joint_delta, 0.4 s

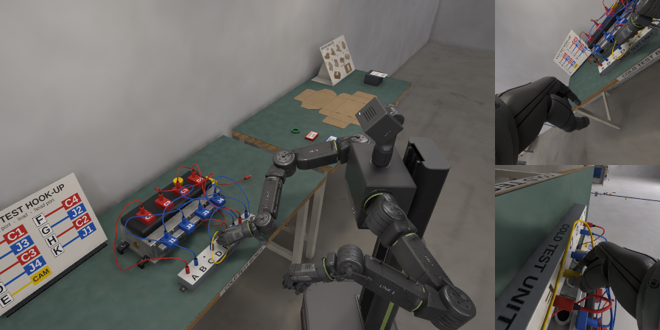R joints 80 -1 -105 77 14 -71 38, 621 84 63, 65 -50 -57, 66 75 9, 1, tips 12 31 104, 13 51 106, 6 37 53, -8 36 47, -18 35 43. L joints 112 115 -90 132 85 -59 -1, 379 427 234, 30 12 -95, -92 29 -25, 15, tips 13 -20 105, 13 -59 106, 6 -37 62, -8 -34 55, -18 -33 50. Torso joints 652. Base. Camera 491 1095 1137, 2 -82 -58, -100 -3 1

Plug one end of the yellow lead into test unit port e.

R494504495501493503506499t507527487i506471485m500500501r500500500l500500500 L500498500499500499501499t500500500i500500500m500500499r500500500l501500500 B500500500
